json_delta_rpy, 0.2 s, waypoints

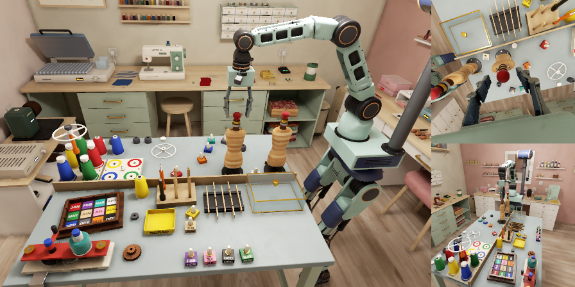R 579 22 1183, 0 0 -100, 100 -1 0, 70. Base. Camera 772 960 1683, -9 -82 -57, -100 10 3

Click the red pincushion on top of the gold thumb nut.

{"arm": {"position": {"x": 0.0, "y": 0.0, "z": 15.0}}, "base": {"forward": 0.0, "left": -0.1, "turn_left": 0.0}}
